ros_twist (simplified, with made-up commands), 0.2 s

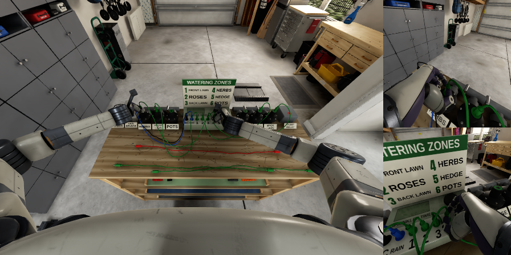R 625 -129 951, 38 52 -76, 82 -57 2, 1, tips 19 36 106, 18 60 109, 7 45 62, -10 43 56, -22 42 51. L 647 286 1000, 52 -38 -77, -62 -78 -3, 2, tips 20 -35 107, 18 -59 108, 7 -45 62, -10 -43 56, -22 -42 51. Base. Head 0 53. Camera 120 -1 1519, 60 0 -80, 0 -100 0

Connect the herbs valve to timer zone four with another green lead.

right_twist: {linear: {x: -0.002, y: 0.000, z: -0.015}, angular: {x: 0.00, y: 0.00, z: 0.00}}
right_gripper: {position: 0.000}
right_thumb: {thumb_x: 0.000, thumb_y: 0.000, thumb_z: 0.000}
right_index: {index_x: 0.000, index_y: 0.000, index_z: 0.000}
right_middle: {middle_x: 0.000, middle_y: 0.000, middle_z: 0.000}
right_ring: {ring_x: 0.000, ring_y: 0.000, ring_z: 0.000}
right_little: {little_x: 0.000, little_y: 0.000, little_z: 0.000}
left_twist: {linear: {x: -0.003, y: -0.001, z: -0.013}, angular: {x: 0.00, y: 0.00, z: 0.00}}
left_gripper: {position: 0.000}
left_thumb: {thumb_x: 0.000, thumb_y: 0.000, thumb_z: 0.000}
left_index: {index_x: 0.000, index_y: 0.000, index_z: 0.000}
left_middle: {middle_x: 0.000, middle_y: 0.000, middle_z: 0.000}
left_ring: {ring_x: 0.000, ring_y: 0.000, ring_z: 0.000}
left_little: {little_x: 0.000, little_y: 0.000, little_z: 0.000}
cmd_vel: {linear: {x: 0.000, y: 0.000}, angular: {z: 0.00}}
head: {pan: 0.00, tilt: 0.00}
